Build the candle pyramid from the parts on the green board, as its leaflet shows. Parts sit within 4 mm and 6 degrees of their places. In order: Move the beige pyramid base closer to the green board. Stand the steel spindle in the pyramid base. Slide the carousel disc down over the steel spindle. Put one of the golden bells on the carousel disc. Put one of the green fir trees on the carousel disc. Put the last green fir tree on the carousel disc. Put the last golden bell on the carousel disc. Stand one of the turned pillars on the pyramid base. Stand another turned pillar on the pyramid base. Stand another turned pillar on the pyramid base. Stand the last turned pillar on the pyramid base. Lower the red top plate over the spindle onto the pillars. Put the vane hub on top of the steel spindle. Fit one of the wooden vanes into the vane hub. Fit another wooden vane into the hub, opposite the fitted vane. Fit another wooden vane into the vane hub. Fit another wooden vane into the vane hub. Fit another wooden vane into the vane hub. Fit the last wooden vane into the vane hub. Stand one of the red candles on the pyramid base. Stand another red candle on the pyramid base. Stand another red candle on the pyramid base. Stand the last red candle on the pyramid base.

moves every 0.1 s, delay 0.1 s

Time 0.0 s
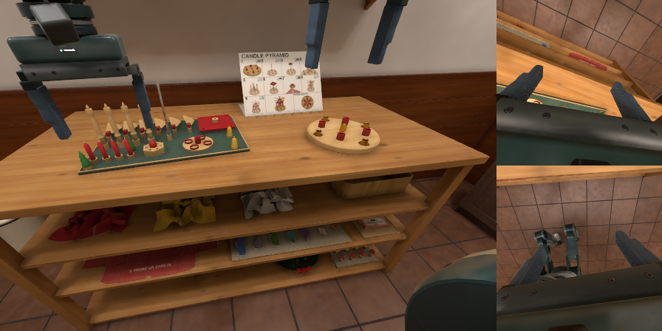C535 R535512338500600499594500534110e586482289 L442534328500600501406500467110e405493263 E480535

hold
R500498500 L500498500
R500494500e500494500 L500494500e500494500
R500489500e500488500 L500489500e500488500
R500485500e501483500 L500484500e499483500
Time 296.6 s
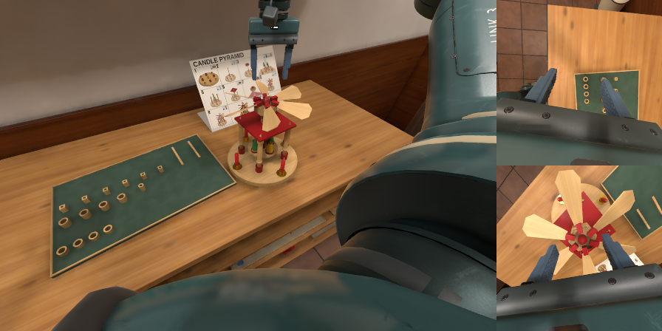C546 R512556387500600494400500494070e562501334 L376555288460591488468499595069e380505222 E466546

hold
hold
hold
hold
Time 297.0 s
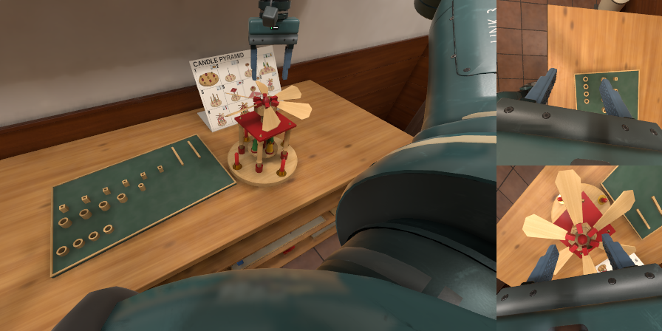C546 R512556387500600494400500494070e562501334 L376555288460591488468499595069e380505221 E466546

hold
hold
hold
hold
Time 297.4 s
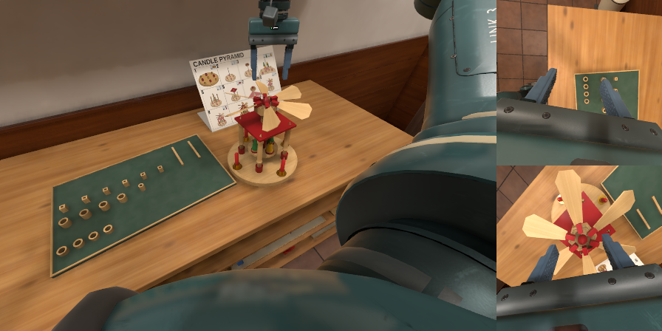C546 R512556387500600494400500494070e562501334 L376555288460591488468499595069e380505221 E466546

done
